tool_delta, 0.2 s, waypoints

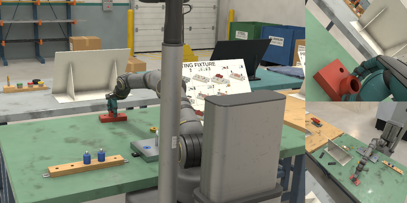R -171 542 1681, -5 99 11, -44 -12 89, 32, tips 12 16 104, 20 60 106, 5 60 105. Base. Camera 578, 1 28 96, 100 -2 0

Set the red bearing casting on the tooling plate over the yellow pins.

R500501496500500500485t505542482i497477492m500479491 B500500500
